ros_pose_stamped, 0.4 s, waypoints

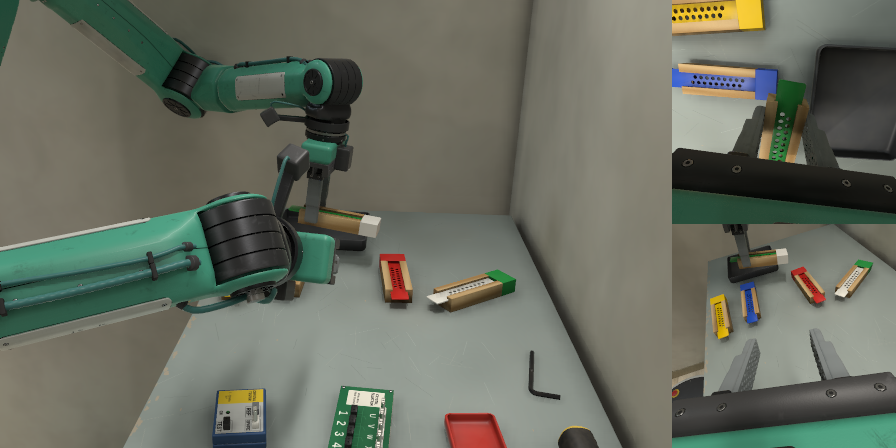R 591 -156 969, 17 87 -46, 98 -19 0, 54. L 574 179 906, -12 -4 -99, 16 99 -6, 39. Camera 667 -887 1304, -5 93 -37, 100 6 2
right_pose: {position: {x: 0.5912, y: -0.1564, z: 0.9690}, orientation: {x: -0.659, y: -0.544, z: -0.402, w: 0.329}}
right_gripper: {position: 0.0543}
left_pose: {position: {x: 0.5743, y: 0.1790, z: 0.9056}, orientation: {x: -0.081, y: -0.995, z: 0.023, w: 0.056}}
left_gripper: {position: 0.0388}

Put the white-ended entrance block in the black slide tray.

right_pose: {position: {x: 0.5914, y: -0.1556, z: 0.9690}, orientation: {x: -0.659, y: -0.544, z: -0.402, w: 0.329}}
left_pose: {position: {x: 0.5691, y: 0.1964, z: 0.9038}, orientation: {x: 0.000, y: -0.998, z: 0.028, w: 0.058}}
left_gripper: {position: 0.0288}
